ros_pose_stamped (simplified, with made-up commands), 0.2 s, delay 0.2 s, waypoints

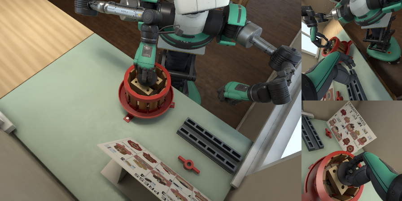R 471 -144 214, 1 -2 -100, 100 0 1, 26, tips 16 23 124, 24 64 125, 6 65 125, -10 43 56, -22 42 51. L 514 188 194, 1 0 -100, 54 84 1, 21, tips 15 -29 125, 24 -65 126, 7 -65 126, -10 -41 66, -21 -39 60. Base. Camera 975 -90 895, -50 -3 -87, -16 99 6
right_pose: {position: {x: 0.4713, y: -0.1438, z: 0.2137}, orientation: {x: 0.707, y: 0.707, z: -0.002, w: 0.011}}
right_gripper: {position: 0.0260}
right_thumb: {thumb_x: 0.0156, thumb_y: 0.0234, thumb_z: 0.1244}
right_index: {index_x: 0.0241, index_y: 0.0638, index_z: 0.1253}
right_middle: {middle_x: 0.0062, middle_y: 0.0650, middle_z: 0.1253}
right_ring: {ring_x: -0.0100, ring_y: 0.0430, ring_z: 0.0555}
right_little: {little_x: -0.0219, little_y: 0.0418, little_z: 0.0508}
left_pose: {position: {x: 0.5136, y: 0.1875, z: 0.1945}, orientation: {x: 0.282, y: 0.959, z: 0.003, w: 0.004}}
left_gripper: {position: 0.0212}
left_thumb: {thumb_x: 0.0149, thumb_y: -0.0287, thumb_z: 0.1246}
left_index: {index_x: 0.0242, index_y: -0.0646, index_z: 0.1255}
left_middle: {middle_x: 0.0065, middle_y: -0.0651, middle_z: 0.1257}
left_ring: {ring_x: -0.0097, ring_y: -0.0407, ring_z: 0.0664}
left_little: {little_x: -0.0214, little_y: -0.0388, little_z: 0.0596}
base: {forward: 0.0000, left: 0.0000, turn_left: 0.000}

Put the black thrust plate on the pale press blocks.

right_pose: {position: {x: 0.4710, y: -0.1434, z: 0.1953}, orientation: {x: 0.707, y: 0.707, z: -0.003, w: 0.011}}
right_gripper: {position: 0.0121}
right_thumb: {thumb_x: 0.0168, thumb_y: 0.0402, thumb_z: 0.1203}
right_index: {index_x: 0.0225, index_y: 0.0548, index_z: 0.1224}
right_middle: {middle_x: 0.0060, middle_y: 0.0572, middle_z: 0.1224}
right_ring: {ring_x: -0.0102, ring_y: 0.0433, ring_z: 0.0553}
right_little: {little_x: -0.0215, little_y: 0.0418, little_z: 0.0508}
left_pose: {position: {x: 0.5134, y: 0.1875, z: 0.1947}, orientation: {x: 0.282, y: 0.959, z: 0.003, w: 0.004}}
left_gripper: {position: 0.0216}
left_thumb: {thumb_x: 0.0149, thumb_y: -0.0281, thumb_z: 0.1246}
left_middle: {middle_x: 0.0065, middle_y: -0.0652, middle_z: 0.1257}
left_ring: {ring_x: -0.0097, ring_y: -0.0407, ring_z: 0.0649}
left_little: {little_x: -0.0213, little_y: -0.0387, little_z: 0.0597}
base: {forward: 0.0001, left: -0.0001, turn_left: 0.001}
